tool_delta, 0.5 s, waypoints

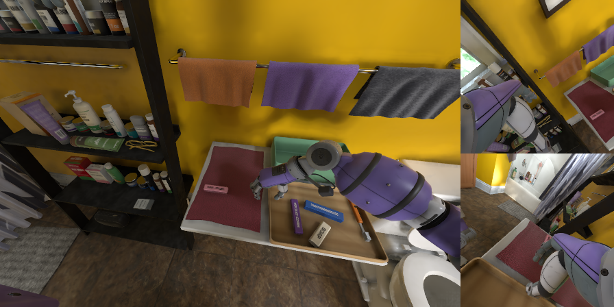R 122 457 264, 0 100 0, -99 0 15, 45, tips 15 15 124, 23 75 126, 6 75 125, -10 40 66. L -270 -6 262, 0 100 0, -16 0 -99, 96, tips 15 12 123, 21 -106 124, 4 -106 125, -13 -107 122. Base. Head 9 45. Camera 533, 0 70 71, 100 0 0

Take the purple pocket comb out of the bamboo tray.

R520391520500500500497t500502501i500500500m500501500r499500500 L500500500500500500500 B500500500 E501500
